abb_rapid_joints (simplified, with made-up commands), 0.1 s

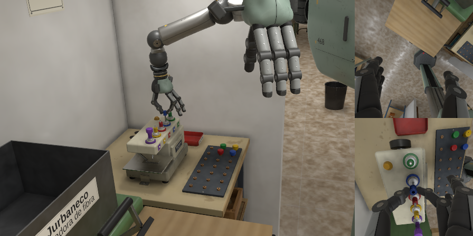R joints 87 57 -114 52 -70 15 -63, 535 -589 241, -4 2 -100, -87 48 4, 10, tips 0 -16 144, 23 78 145, 0 12 146, -23 78 145. L joints -17 139 39 113 -79 47 -127, 443 300 624, 0 0 -100, 0 -100 0, 126, tips 0 76 145, 23 -74 147, 0 -74 147, -23 -74 147. Torso joints 924. Base. Camera 678 895 803, -12 -92 -37, -99 16 -7
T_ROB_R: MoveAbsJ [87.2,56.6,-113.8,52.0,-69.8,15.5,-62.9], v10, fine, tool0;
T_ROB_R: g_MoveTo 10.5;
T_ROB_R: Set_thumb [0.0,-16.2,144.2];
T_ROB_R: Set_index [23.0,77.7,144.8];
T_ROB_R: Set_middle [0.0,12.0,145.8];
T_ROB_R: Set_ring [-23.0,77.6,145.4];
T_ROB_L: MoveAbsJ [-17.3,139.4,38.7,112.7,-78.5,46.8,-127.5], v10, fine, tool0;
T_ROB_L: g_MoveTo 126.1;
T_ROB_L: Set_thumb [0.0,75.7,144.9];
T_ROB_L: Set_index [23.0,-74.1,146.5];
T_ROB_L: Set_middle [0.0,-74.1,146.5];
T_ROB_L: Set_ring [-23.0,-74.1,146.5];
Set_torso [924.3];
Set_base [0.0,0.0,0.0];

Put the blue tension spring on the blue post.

T_ROB_R: MoveAbsJ [86.2,56.3,-113.7,51.6,-69.0,15.6,-62.8], v40, fine, tool0;
T_ROB_R: g_MoveTo 0.0;
T_ROB_R: Set_thumb [0.0,-6.5,140.3];
T_ROB_R: Set_index [23.0,77.3,145.0];
T_ROB_R: Set_middle [0.0,-2.3,139.2];
T_ROB_R: Set_ring [-23.0,77.7,145.3];
